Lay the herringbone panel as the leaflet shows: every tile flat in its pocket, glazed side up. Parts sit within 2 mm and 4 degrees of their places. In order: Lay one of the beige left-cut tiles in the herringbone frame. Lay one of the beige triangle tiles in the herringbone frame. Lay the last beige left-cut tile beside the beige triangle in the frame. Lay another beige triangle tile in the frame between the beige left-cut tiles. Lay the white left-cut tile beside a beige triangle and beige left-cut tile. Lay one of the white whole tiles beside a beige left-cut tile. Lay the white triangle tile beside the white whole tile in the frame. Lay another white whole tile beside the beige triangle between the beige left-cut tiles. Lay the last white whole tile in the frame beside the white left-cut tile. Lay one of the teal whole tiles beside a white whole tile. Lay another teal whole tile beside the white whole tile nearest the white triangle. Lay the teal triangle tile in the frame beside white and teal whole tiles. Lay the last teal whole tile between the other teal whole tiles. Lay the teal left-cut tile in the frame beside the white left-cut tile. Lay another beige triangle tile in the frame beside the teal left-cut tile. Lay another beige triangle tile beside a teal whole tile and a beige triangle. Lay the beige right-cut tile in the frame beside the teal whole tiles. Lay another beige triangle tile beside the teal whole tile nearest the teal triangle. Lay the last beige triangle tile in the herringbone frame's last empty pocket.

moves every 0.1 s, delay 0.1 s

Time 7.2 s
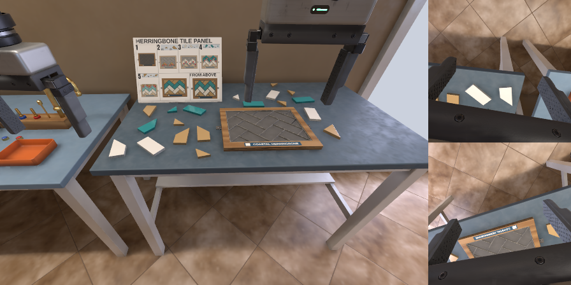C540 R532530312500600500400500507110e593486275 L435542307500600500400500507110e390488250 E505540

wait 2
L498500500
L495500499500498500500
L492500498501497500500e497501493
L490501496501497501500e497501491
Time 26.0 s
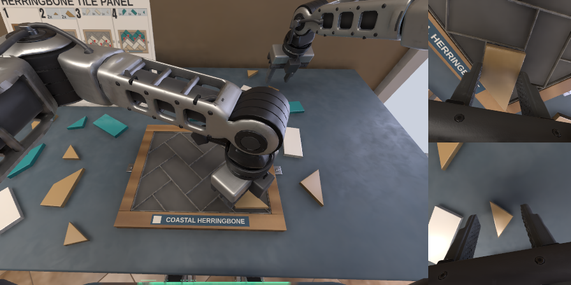C553 R557587384497595531599500510056e583516302 L517589283500600500571500570047e448530305 E500553

hold
hold
R500505499 L500502499
R501510498501501500500 L500505499
R502514497 L501507499
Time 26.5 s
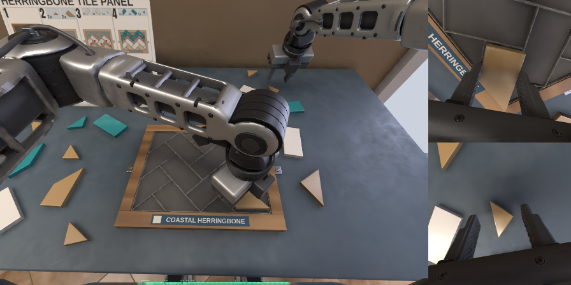C553 R556588384497595531599500510056e583516302 L517590283501600500572500570047e448531305 E500553

R502514498 L501507499
R501513499 L500506499
R500510500
R500507499 L500501500
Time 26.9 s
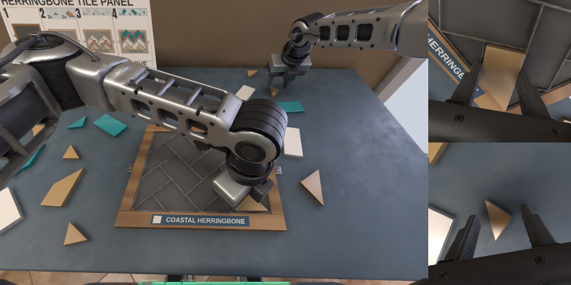C553 R557594383497595532600500509056e584518302 L517593282501600500572500570047e448533305 E500553

R500504499
R500502500
hold
hold
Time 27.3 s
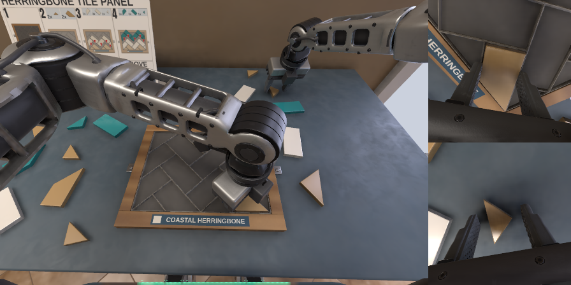C553 R557596383497595532600500509056e584519302 L517593282501600500572500570047e448533305 E500553

hold
R500499500500500500460 L500500500500500500510
R500499500500500500460 L500500500500500500509
R500500500500500500460
R500500500500500500469
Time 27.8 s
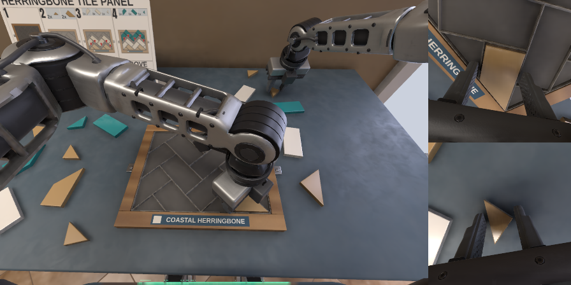C553 R557596383497595532600500509031e584519302 L517593282501600500572500570056e448533305 E500553

hold
hold
R500498500 L500498500
R500495500 L500495500
R499488498500499500500 L498490501500499500500
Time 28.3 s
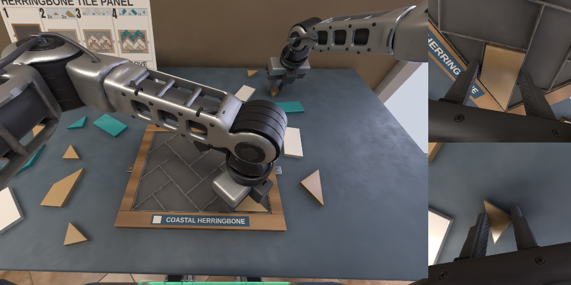C553 R557595383497595532600500509030e584519302 L517592282501600500572500570056e448533305 E500553

R496481495500498500500 L494484502500498500500
R488478487500495500500 L483483506500493500516
R477481475500490500500 L468489513500486500500
R467488464500485500500 L454495518500479501500
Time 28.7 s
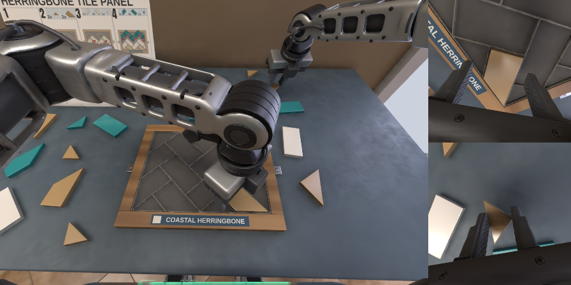C553 R553588379495595532599500515030e586514301 L512586284501600500566499575072e444530305 E500553

R460495456499482500500 L444499522500475501500
R457499452499480500500 L438500525500473500500
R456500451500479500500 L436500525500472500500e431496470
R456500451500480500500 L436500525500472501500e438494465
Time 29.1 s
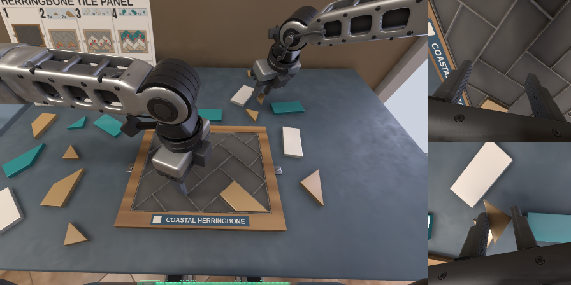C553 R537585360487595530591499541030e591506297 L488586294501600500534499594072e419529299 E500553

R456500451499480501500 L437500525500472501500e445495461
R456501451499479500500e489492502 L436501525500472501500e451498458
R456500452499479500500e485489503 L436500525500472501500e459497457
R456500451499480500500 L436500525500472501500
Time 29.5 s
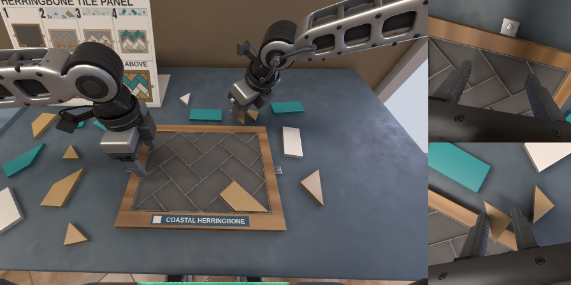C553 R516585337478595523572499569030e587500297 L457586305500600500488500599072e391527278 E500553

R456500451500480501500 L437500525500472500500
R456500451500480501500 L437500525500472500500
R456500451499480500500 L436500525500472501500
R456501451499480500500 L436500526500472501500
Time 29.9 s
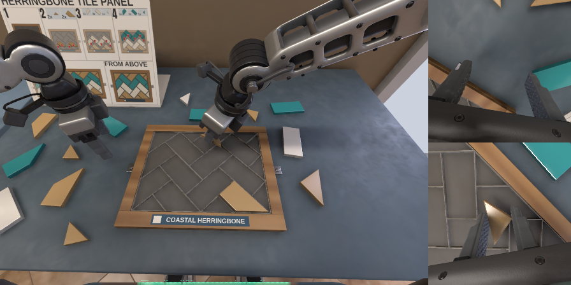C553 R500585318473595517553500585030e579499299 L434586314501600500454500589072e383527265 E500553

R456500452500480500500e462498506 L437500526500472501500
R457500451500480500500e458498504 L437500525500472501500
R457500451500479500500e457500502 L437500525500472501500
R459502454499481500500 L436500526500471500500
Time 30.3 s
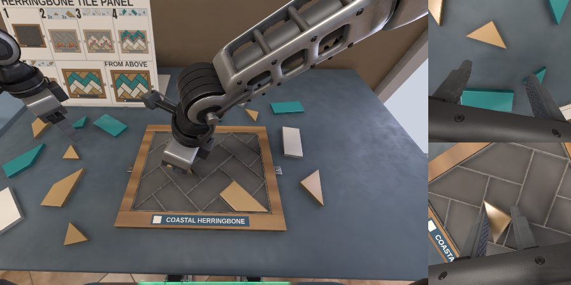C553 R479586295469595507521499598030e558498302 L403586326500600499419501558072e379527259 E500553

R463505460499483500500 L437500526501472500500
R473507470500487501500 L441502524501474501500e506498515
R484506482500493501500 L448506522500477501500
R493503493500497501500 L462506518500482501500
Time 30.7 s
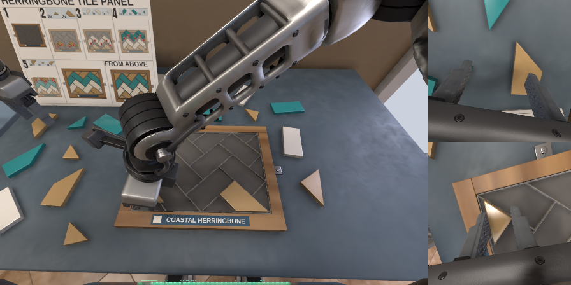C553 R468588281468595501503500600030e545501301 L378587336501600499403501523072e382526264 E500553

R498501498 L478507511500490501500
L491504505501496501500
L497502502
L500500501500500501500
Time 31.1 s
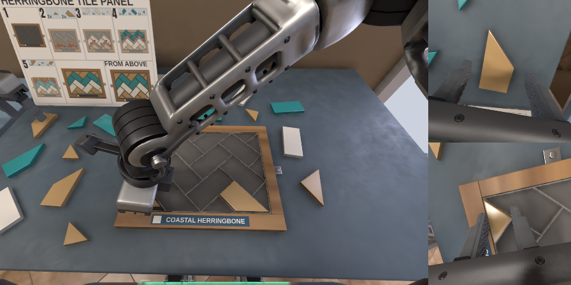C553 R467588281468595501502500600030e545502301 L371589338501600500401501513072e384527268 E500553

hold
hold
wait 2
L501500501
hold
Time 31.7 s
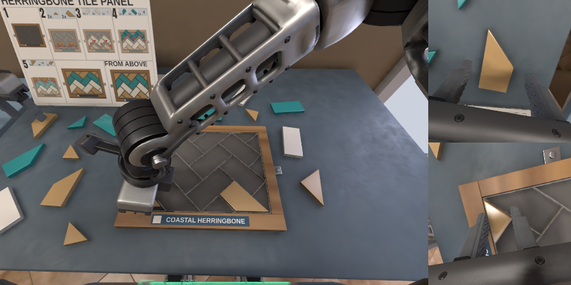C553 R467588281468595501502500600030e545502301 L371589338500600499401500513072e384527268 E500553

hold
hold
R501504499 L501504503
R502508498 L501509506501499500500
R502509498 L501512508
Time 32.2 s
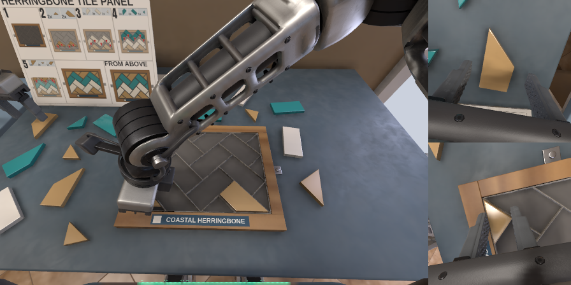C553 R467589280468595501502500600030e544502301 L372590339500600500401500513072e385528269 E500553

R501508499 L501513507
R501506499 L501511504
R500504500 L500509502
R500502500 L500506501
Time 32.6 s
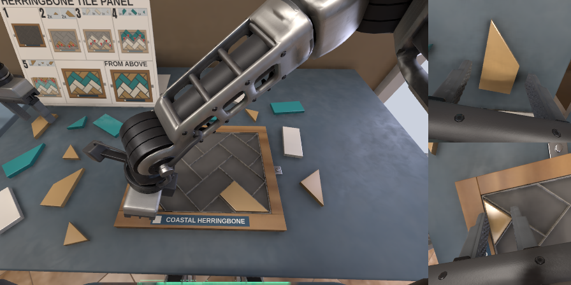C553 R468592280468595501502500600030e544504302 L372595342500600500401500512072e387530272 E500553

L501504500
hold
hold
hold
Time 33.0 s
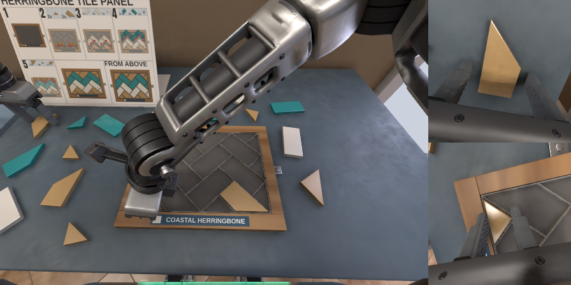C553 R468593280468595501502500600030e544504302 L372596342500600500401500512072e387530272 E500553

hold
R500500500500500500510 L500500501500500500460
R500500500500500500509 L500500501500500500460
L500500500500500500460
L500500499500500500490
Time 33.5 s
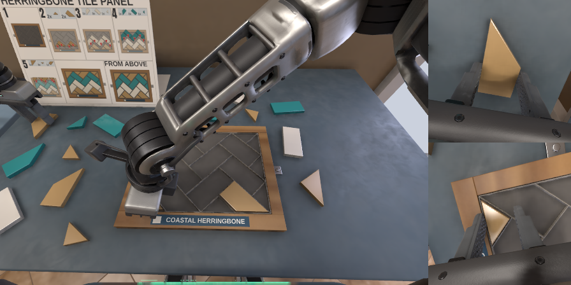C553 R468592281468595501502499600038e544504301 L372596342500600500401500512047e387530272 E500553

L500499499500500500490
R500497496 L500497500500500500490
R500493497 L500492500
R503486501500501499500 L504483498500499500500
R507482508500503499516 L510477494500498500500
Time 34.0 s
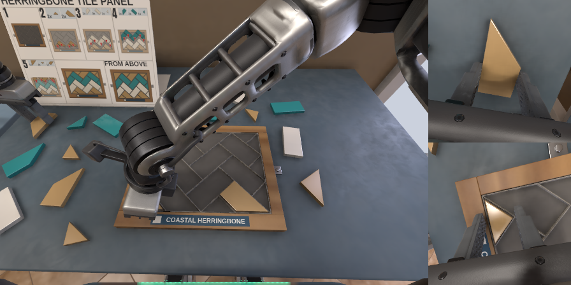C553 R468591280468595501502500600039e544503302 L372595342500600500401500512047e387530272 E500553

R517486520499508498500 L523478487500495500500
R528493532499514496500e526490500 L536484480500491500500
R538498543499518494500e531492500 L548492473500488500500
R543499549499521494500e534495499 L555497469500487499500
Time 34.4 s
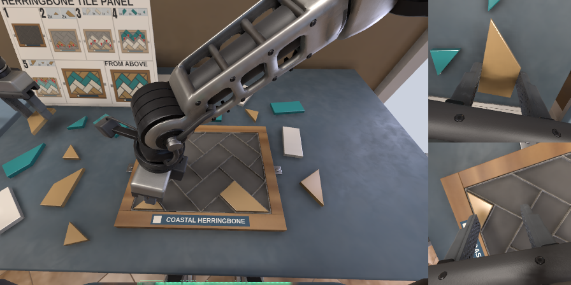C553 R475586288471596504513500599055e552499301 L381586337499600501400499505047e382527265 E500553

R546500552498522494500e536499499 L558500468499486499500e493497483
R546500552498522494500e532500498 L559500468499486499500e496497490
R545500552497522494500 L559500468499486499500e498499495
R545500552497523494500 L559500467499486499500
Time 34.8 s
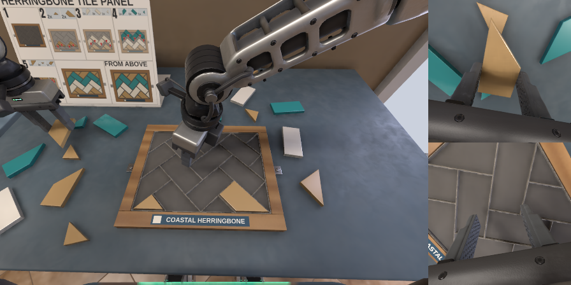C553 R493586310482598508543500590055e567498301 L405586324499600501401499485047e379526257 E500553

R546501552496522494500 L559501468499486499500
R546501552496522494500 L559501468500486499500
R546500552496522495500 L559501468500486499500e508500519
R545500551496522496500 L559500467499486499500e513500527
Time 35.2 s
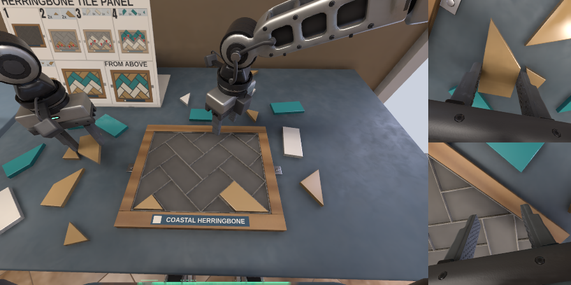C553 R513586332493600507570500571055e576501301 L430586311499600501406500465047e380527259 E500553

R541504546495520496500 L559500468499486499500e518500534
R534508539496516497500 L559501468499486499500
R522507526498510498500 L559500468500486499500
R511505514499506499500 L558500468500487499500
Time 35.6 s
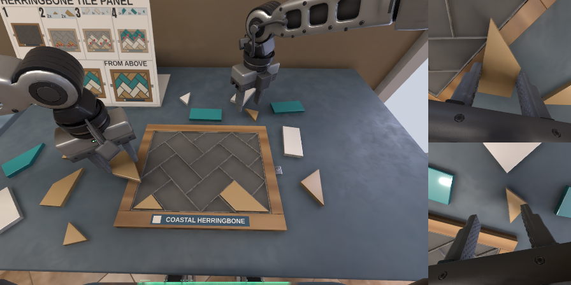C553 R530587352499600501588501548055e577507302 L455585297500600500415500447047e387526273 E500553

R504503505 L552503471500488499500
L544507475499490499500
L529507483499493500500
R499499500 L516505491500496500500
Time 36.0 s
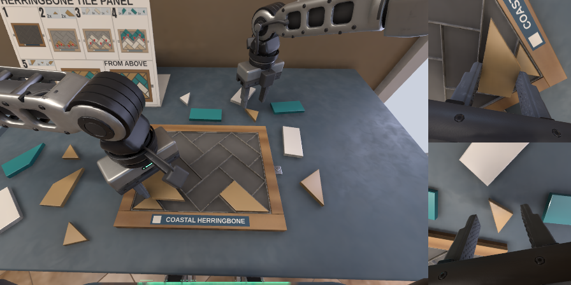C553 R533588355500600499590500543055e576510303 L478587284500600500426500432047e407531293 E500553

hold
hold
hold
hold
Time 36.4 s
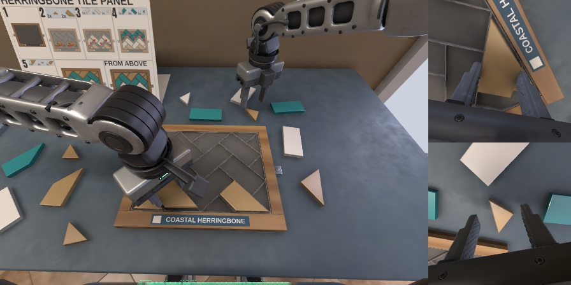C553 R533588355500600500590500543055e576510303 L480588283500600501428500430047e409531294 E500553

R502504497 L500503500
R504509494 L500506500
R506513493 L500507500
R505513494501501500500 L500506500
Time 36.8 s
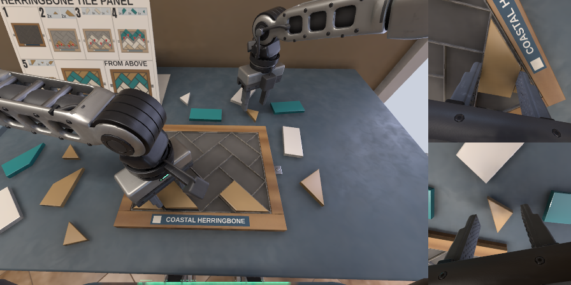C553 R534591353500600500590500543055e578510303 L480590283500600501428500430047e409532294 E500553

R503512495 L500505500
R502509497 L500503499
R501506499
R500504500 L500500500
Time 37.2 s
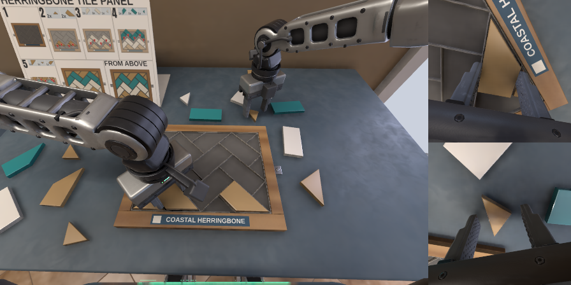C553 R535595352500600501590500543055e580512303 L480592283500600500428500430047e409533293 E500553

hold
hold
hold
R500500500500500500460 L500500500500499500510
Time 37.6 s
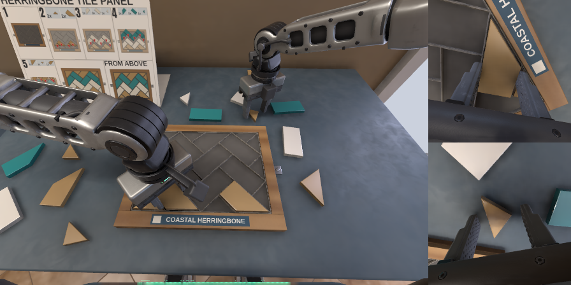C553 R535596352500600501590500543055e579512303 L480592283500600500428500431047e409533293 E500553

R500500500500500500460 L500500500500499500509
R500500500500500500460
R500500500500500500490
R500498500500500500490 L500498500
R500495500500500500490 L500495500
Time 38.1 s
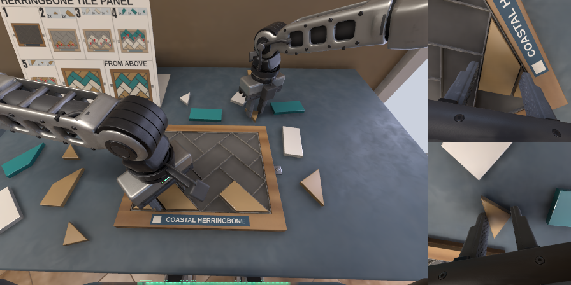C553 R535596352500600501590500543030e579512303 L480592283500600500429500430056e409533293 E500553

R499488498500499500500 L498490501500501500500
R498480494500497500500 L495485502
R494477484500493500500e505479494 L484486505500502500516
R488480469500486500500e508478492 L468492510500504500500
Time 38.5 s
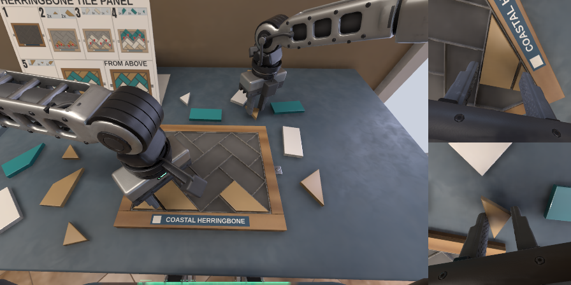C553 R534591351500600501590500544030e581509302 L479588283500600500428500430056e408531293 E500553

R482487456500480499500e508481492 L452497514499507500500
R478494447499477499500e505485493 L441499515499508500500
R476499443499475500500e501487495 L436500514500509500500
R476500441499474500500e497489497 L435500511500509500500
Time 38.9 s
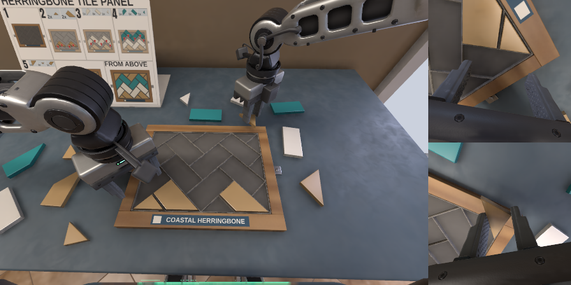C553 R528585334501600501575499566030e583501298 L461586289500600500422500437072e390528276 E500553

R476500441499474500500e492490499 L435500508500509501500
R476500441499474500500e487491501 L434500504500509501500
R475500441499474500500e482491502 L435500500500509501500
R476500441499474500500e476493503 L436500496500509501500
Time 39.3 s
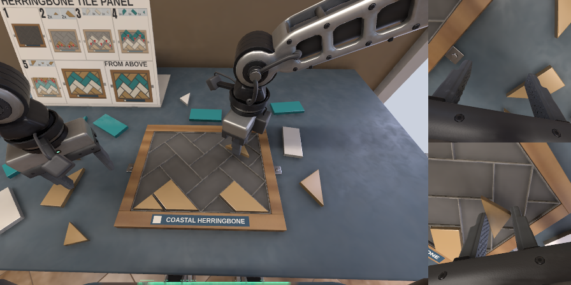C553 R518586309500600501545499590030e580496298 L433586292501600500415500448072e376526248 E500553

R478503445500475500500e472495504 L436501492500509501500
R480505452500478501500e470498505 L436500489500510501500
R485507463499484500500 L437500485500510500500
R491506478499491500500 L437500482500509500500
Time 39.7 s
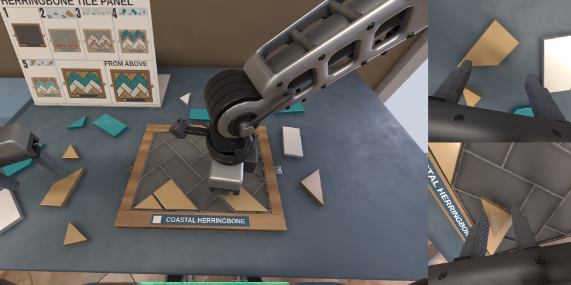C553 R508587284500600501507499600030e566494300 L403586288501600500408500461072e375524219 E500553

R496504490499496500500 L438501478500509501500e507501462
L439500474500509501500
L443502473500509501500
L449506473500508501500
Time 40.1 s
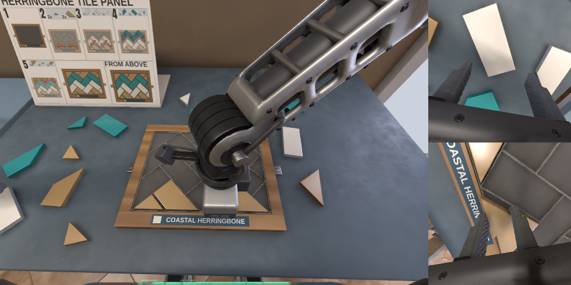C553 R506589279500600500501500600030e564495300 L377586278501600500404501473072e379524205 E500553

L462508478500506501500
L477506487500504501500
L490504494
hold
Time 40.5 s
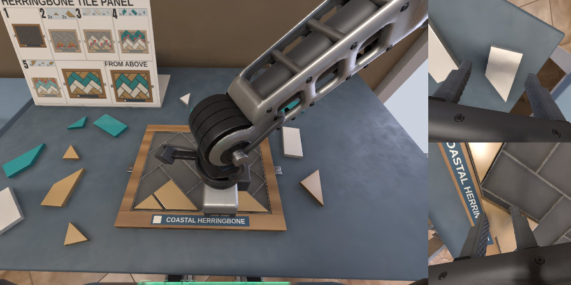C553 R506588280500600500501500600030e564495300 L363589270500600500402500481072e381523200 E500553

hold
hold
R499503500 L500504504
R499506500 L499508506
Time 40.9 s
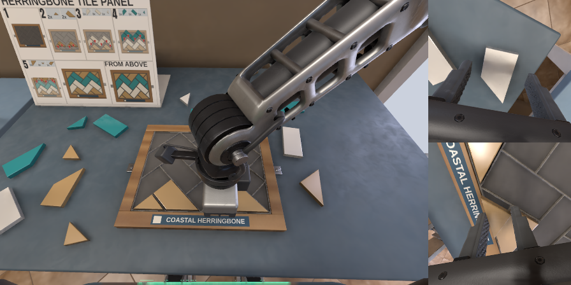C553 R506589280500600500501500600030e564495300 L363589269500600500402500481072e381523200 E500553

R499508500 L499511507e496505508
R500507500 L500512506
R500505500 L500511504
R500503500 L500509502
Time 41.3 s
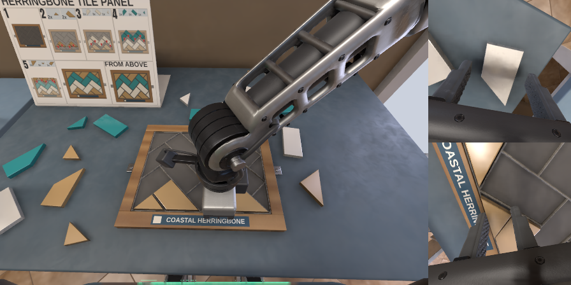C553 R506592280500600500501500600030e562497301 L362594272500600500402500481072e379524203 E500553

L500506500
L500503500
hold
hold
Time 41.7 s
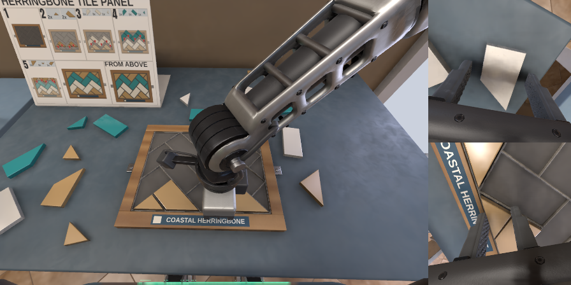C553 R506592280500600500501500600030e562497301 L362596272500600500402500481072e379524204 E500553

R500500500500500500510 L500500500500500500460
R500500500500500500509 L500500500500500500460
L500500500500500500460
L500500500500500500460
L500500500500500500490
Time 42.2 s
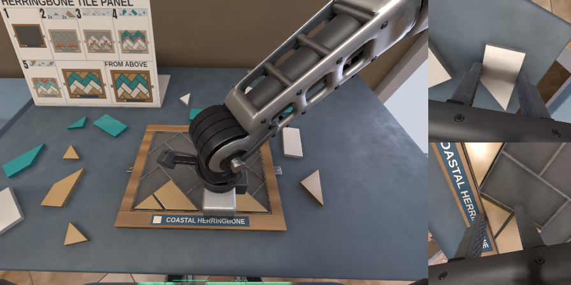C553 R506592280500600500501500600039e562497301 L362596272500600500402500481047e379524204 E500553

R500497500 L500497500500500500490
R500493500 L500492500500500500490
R501487503500502501500 L502484501500502500500
R502484508500505501532 L506478503500507500500
